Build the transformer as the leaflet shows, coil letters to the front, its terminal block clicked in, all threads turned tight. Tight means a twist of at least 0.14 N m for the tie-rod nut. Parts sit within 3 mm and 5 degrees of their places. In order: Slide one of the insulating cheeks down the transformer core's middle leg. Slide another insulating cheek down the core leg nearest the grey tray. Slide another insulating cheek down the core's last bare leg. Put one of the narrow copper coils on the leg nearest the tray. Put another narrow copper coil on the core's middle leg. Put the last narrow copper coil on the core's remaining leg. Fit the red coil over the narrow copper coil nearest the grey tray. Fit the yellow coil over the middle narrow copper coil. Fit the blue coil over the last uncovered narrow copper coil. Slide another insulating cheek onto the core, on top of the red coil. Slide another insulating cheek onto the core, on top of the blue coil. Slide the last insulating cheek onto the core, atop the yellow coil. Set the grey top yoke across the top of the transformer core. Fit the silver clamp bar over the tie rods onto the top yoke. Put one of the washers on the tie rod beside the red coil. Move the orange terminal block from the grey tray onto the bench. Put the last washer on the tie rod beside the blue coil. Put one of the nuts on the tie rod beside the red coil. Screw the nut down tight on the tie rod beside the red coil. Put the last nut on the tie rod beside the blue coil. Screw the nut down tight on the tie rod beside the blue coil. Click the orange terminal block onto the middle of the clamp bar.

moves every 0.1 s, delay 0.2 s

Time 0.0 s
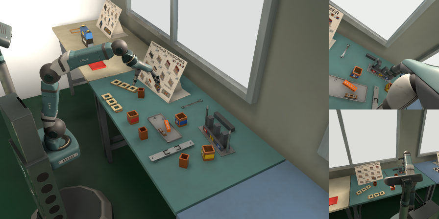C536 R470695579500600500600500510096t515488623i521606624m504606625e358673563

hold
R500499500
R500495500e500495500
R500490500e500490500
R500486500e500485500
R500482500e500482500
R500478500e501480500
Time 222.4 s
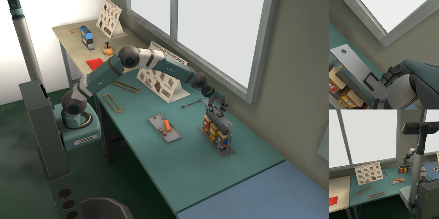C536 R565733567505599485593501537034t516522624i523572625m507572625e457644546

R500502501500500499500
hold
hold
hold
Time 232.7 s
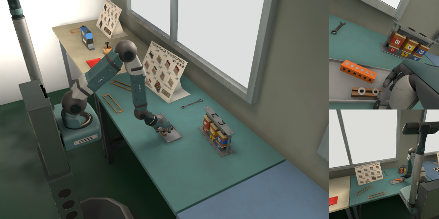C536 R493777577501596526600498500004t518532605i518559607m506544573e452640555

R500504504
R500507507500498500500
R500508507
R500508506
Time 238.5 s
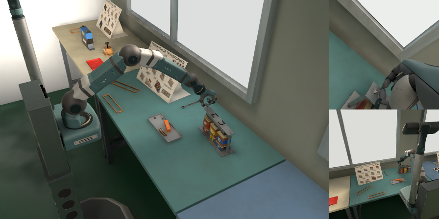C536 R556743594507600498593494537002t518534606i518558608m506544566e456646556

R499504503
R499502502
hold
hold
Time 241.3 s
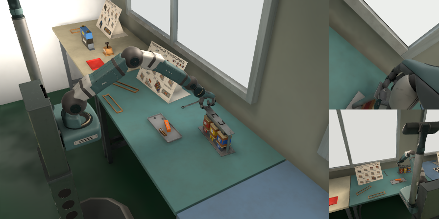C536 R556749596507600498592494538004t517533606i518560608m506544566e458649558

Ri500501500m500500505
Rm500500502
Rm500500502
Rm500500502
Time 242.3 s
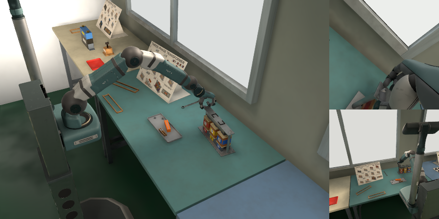C536 R556748596507600498592494538007t517531606i518563608m506543574e458648558

R462496494496494499500m500500497
R452513493495491498500i500498500
R447525492494490498500t500499501i500501501m500500502
R446531492494490498500
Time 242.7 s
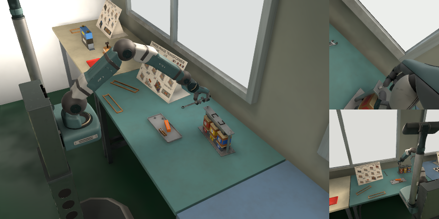C536 R545741594509600495590494544003t517534605i518561606m506543571e449638556

R446533492494489498500m500500502
R446534492493489498500m500501502
R447534492494489498500
R449532493494489498500
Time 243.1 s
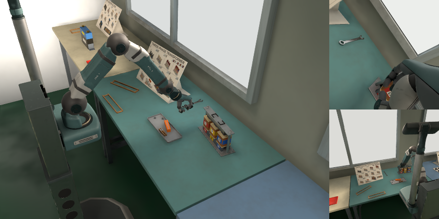C536 R522753590515598488581495558004t517533606i518562607m506543573e443632556

R453530493495491498500
R460527494497493499500
R469524496498495499500
R478520497499497500500
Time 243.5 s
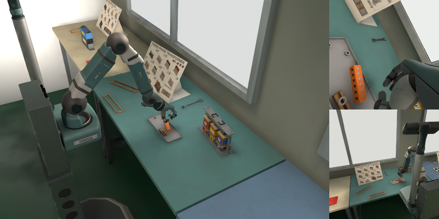C536 R501766587521596483571497570005t517533606i518562607m506544574e443633559

R487514498
R494507499
hold
hold
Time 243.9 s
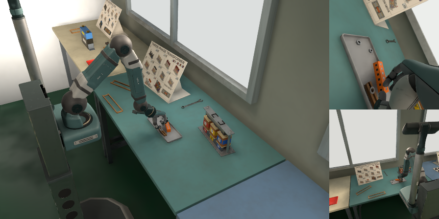C536 R490775585522596482567498574005t517533606i518562607m506544574e447638563

hold
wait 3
R500504501
R501509502
R501511502
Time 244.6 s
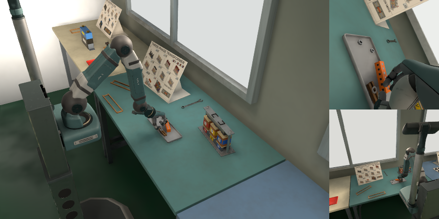C536 R490775585522596482568498574005t517533606i518562607m506544574e447638563

R501511501
R500510500
R500509501t500505500i500496500
hold
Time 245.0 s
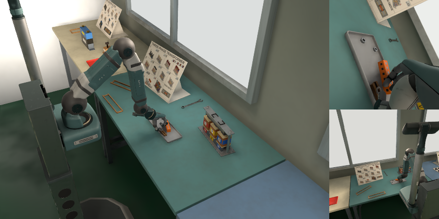C536 R490780585522596482567498574005t517533606i518562607m506544574e450643565

R500502500t500502500i500498500
Rt501500499i500497498m500500499
Rt502501499i501497498m500500497
Rt501501500
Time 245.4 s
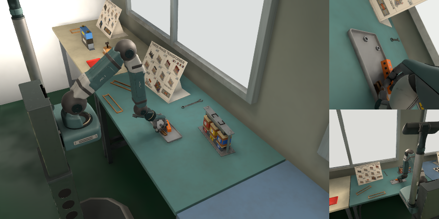C536 R490782586522596482567498574003t517535606i518562609m506544574e451644565

Rm500500497
Rm500500497
hold
R501499499m500500497
R510487495500502500500
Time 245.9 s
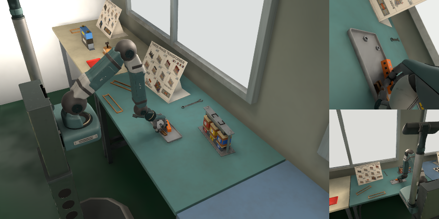C536 R491782586522596482567498574004t517534605i518561608m507544570e451644565

R521475489500504500500
R536470480500507500500t500502499i500498499m500500499
R549471473500510500500i500499500m500500499
R546477476500509500500t500503501i500497501m500500507
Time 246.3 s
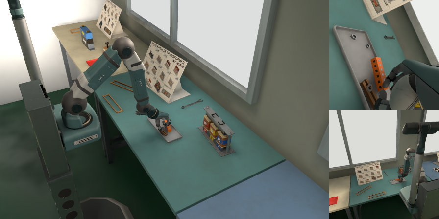C536 R499773581521596481572498569001t518535606i519559607m507544567e448638559

R523489487i500497501
Rt500502501i500496501
R500499498t500502500i500495500
Rt500503500
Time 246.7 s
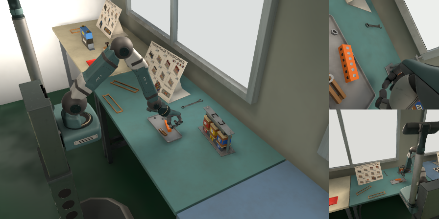C536 R511768575519596479577498563000t518538606i519556608m507544573e448635554

Rt500504500
Rt500504500i500498500
Rt500501499i500498499
Rt501501498i501496498m500500498
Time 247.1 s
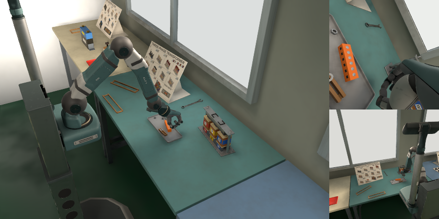C536 R511767575520596479577498563000t518541607i519553608m507544574e448635553

Rm500500497
Rt500502499m500500497
Rm500500497
Rm500500497
R498496504502502501500
R495491509506506503500
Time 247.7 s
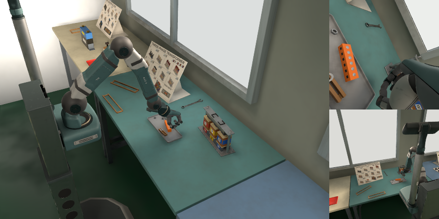C536 R511767575520596479577498563000t518540606i519551608m507544570e448635553

R491493515511511505500
R488499520515516507500t500502499i500498499
R487503522517518508500
R487505522517519509500t500501499
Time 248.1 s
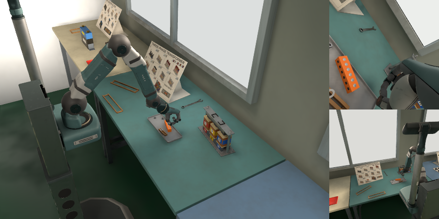C536 R508765580512599489584496553000t517540606i519551608m507544568e446633554

R487506521516517508500
R488507520514514507500
R489510518510510506500t500499499i500501499
R491513515507506504500t500493501i499510500m500500502
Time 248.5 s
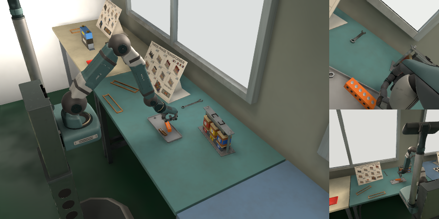C536 R501768591499599514597497526000t517540606i519551608m507544568e445635559

R494510510504503502500t500486501i498518500m499500505
Rt500485501i498518501m499500505
R499500501i498512500m500499503
Ri499505500m500500502
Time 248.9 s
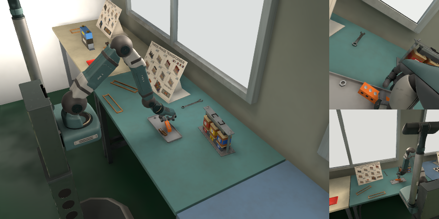C536 R499772595496598520598500520012t517528607i517567608m506544572e447638562

hold
R501508501499499500500i500499500
R502519501498498500500
R502525501498498500500
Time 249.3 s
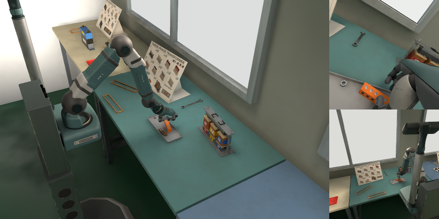C536 R499773596496598520598500521019t517523607i517572608m506544574e447639563

R501523500
R500514499
R500506499
R500501500
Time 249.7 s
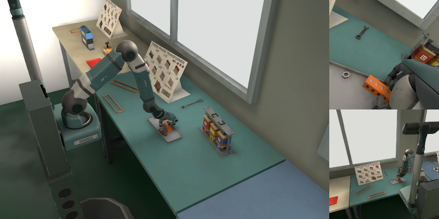C536 R499782596495598518597501522019t517523607i517571608m506544574e452646565

Rt499502500i500499500
Rt500512499i501489500
Rt500502499i501498499m500500499
Rt501503498i501497498m500500497
Rt501503498i501497497
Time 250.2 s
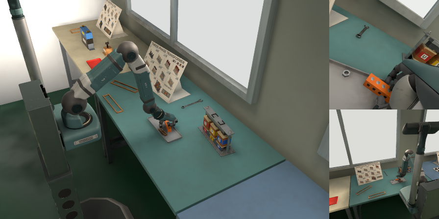C536 R499782596496598518597500522015t517526607i517568608m506544574e453646565

Ri500495499m500500497
Rm500500497
Rt500504499i500496499m500500497
Rm500500497
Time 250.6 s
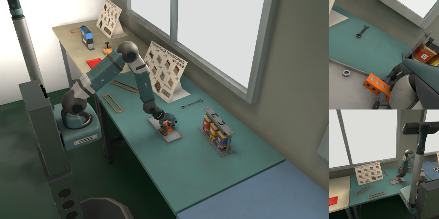C536 R499782596496598518597500522008t518530605i518564606m506544571e453646565

Rt500505499i501495499m500500497
R501492501m500500497
R503479502m500500497
R509473505t501506498i501494498m500500497
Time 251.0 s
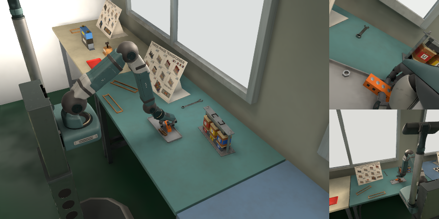C536 R499782596496598518597500522008t518530606i518564607m506544567e453646565

R518476511500499500500
R529486518m500501498
R537497522
R537505522
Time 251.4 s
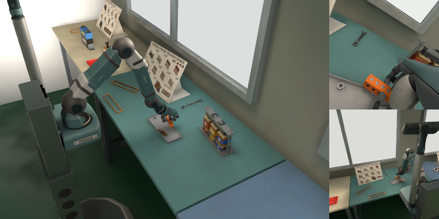C536 R505772599496598518597500523008t518530606i518563608m506544564e449641564

R533509520
R525512515
R517514510
R510510506
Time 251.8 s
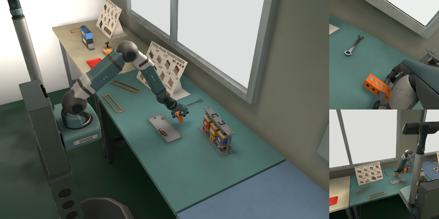C536 R518774607495598518597501523008t518530606i518563608m506545563e453647566

R504504502
hold
hold
R500501500
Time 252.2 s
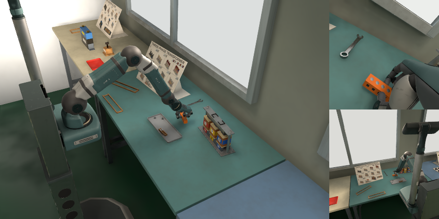C536 R523778611495598518597501523008t518530606i518563608m506545563e456653568

R500503500t500505498
R500506500t500504499i501495498
R500508500i501496498
R500508500m500500501
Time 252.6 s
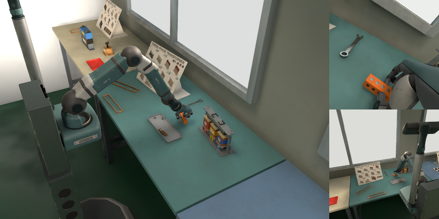C536 R523778611495598518597500523008t518530606i518563608m506545563e456653568

R500507500500499499500t500503499i500496498
R500506500
R500504500500500500500m500500501
Ri501497498m500500502
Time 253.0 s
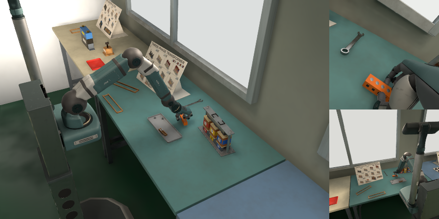C536 R523782611496598518597500524008t518530606i518563608m506545563e457656569

hold
hold
Rt500501500i500498500
Rt500500501i499500500m500500499
Rt500498500i500502500
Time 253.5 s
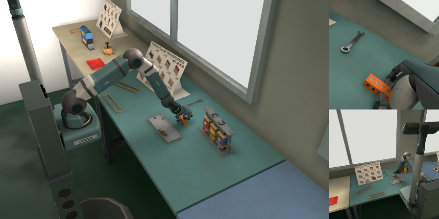C536 R523783611496598518597500524009t518530607i518564608m506545565e458657569

Rt500496500i500504500
Rt499492501i499507500m500499502
Rt499494500m500499505
Rm500499507
Rt500500499i500501500m500500506
Rm500500505
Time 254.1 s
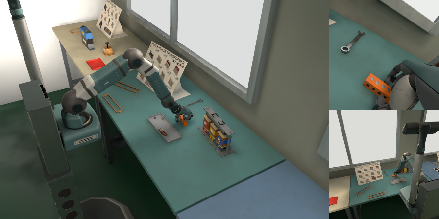C536 R523783611496598518597500524019t517522607i517571608m506544568e458657569

hold
hold
R496485496t500505500i500495500
R490471492500501500500
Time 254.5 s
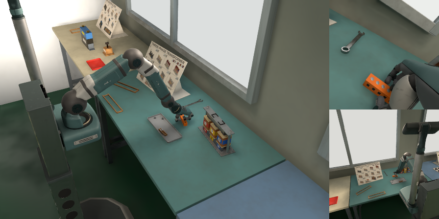C536 R523783611496598518597500524019t517523606i517571608m506544574e458657569

R478473482501503500500i500495500
R466484473502505500500i500495500
R457495465503506500500t500501500i500495500
R452502461504507500500t500502500
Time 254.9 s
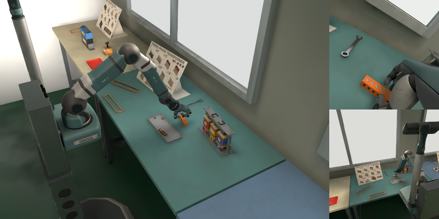C536 R518774606496598519598500522013t517527606i517567608m506544574e453648566

R454505464503507500500t500503500i500498500
R461507469502506500500t500504500
R471509476501504501500t500500499i500498499
R479510483501503501500t501501499i501497499m500500497
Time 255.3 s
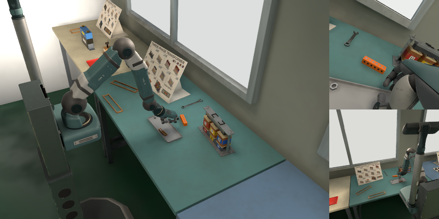C536 R499773591499597525599498512008t517529607i518562608m506544574e449639561

R488507491t500499500i500499500m500500501
Rt500502499i500498499m500500499
Rt500501500i499501500m500500502
Ri500501500
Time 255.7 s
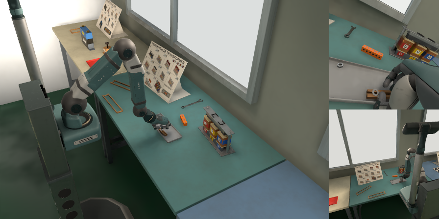C536 R490777584500596526600498508006t517531606i518560607m506543572e450640559

Rt500500501
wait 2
R500503503500499500500
R500507506
R500508507500498500500
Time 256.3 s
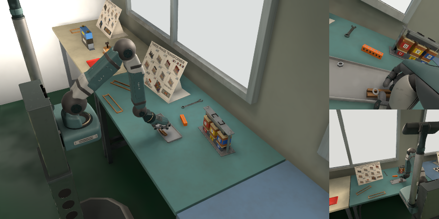C536 R490777584500597526600498508005t517532606i518561607m506543574e450640559

R500508507
R500508504
R500508502t500505500i500496501
hold
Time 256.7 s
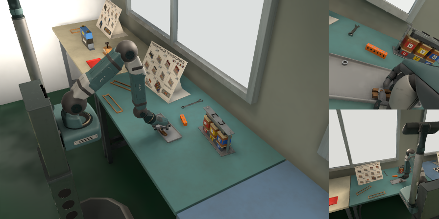C536 R490781586499597526599498510005t517532606i518561607m506543574e452643562

Ri500495500
Rt500499499i500498498
Rt501501498i501497497m500500497
hold
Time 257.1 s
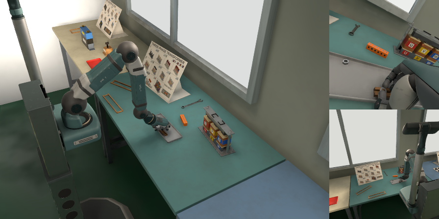C536 R490782587499596526599498510002t517534607i518560609m506543574e453645562

Rm500500497
Ri500497499m500500497
R500501500
R502499499m500500497
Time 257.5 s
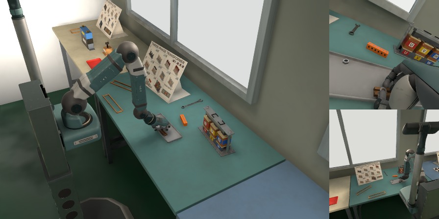C536 R490782587499596526599498510002t518534606i518560607m506543571e453645562

R510488494500502500500
R521476488500505500500
R536471480500508500500t499502499i500498499m500501499
R549472473500510500500
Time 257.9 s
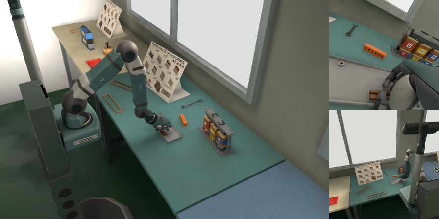C536 R493779585500597526600498508003t518534606i518559608m506543568e452643561

R555474470500510500500
R556474468500510500500m500500501
R556474467500509499500
R556475467499508499500
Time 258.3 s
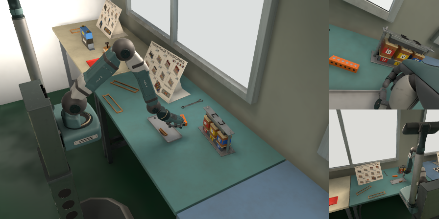C536 R517765573503596526600499492003t517534606i518559608m506544567e450636549

R556476467499508500500
R555476468500508500500
R555475468500507499500i500497499m500500499
R555475468500506499500
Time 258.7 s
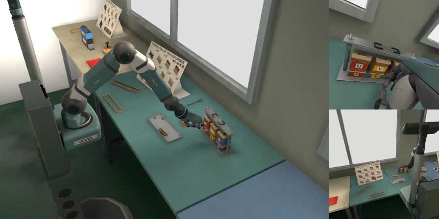C536 R541755560506597525598499480003t517534606i518560608m506544568e453637542

R553477468500506499500
R550479470500505499500t500503499m500500499
R544485474500504499500
R537492478500503499500
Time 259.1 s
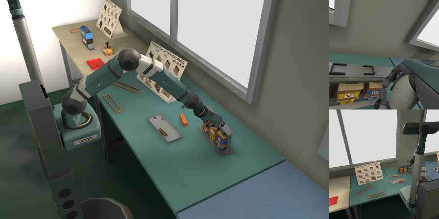C536 R561746548509596525596499472003t517534606i518559608m506544567e457642537

R528500483500502499500
R519504488500502499500
R510504494t501502499
Rm500500501
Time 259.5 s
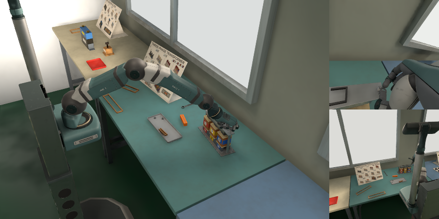C536 R577744540510597524595499467003t517534606i518559608m506544566e465654533

hold
Rt500502499
Rm500500501
hold
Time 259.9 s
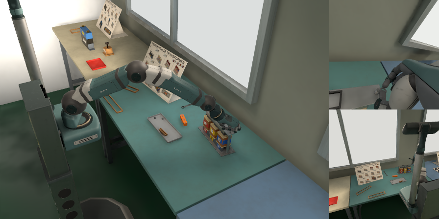C536 R578744539510596524594498467003t518534606i518559608m506544567e465654533

hold
R501500503
R503501506500499500500
R503502506
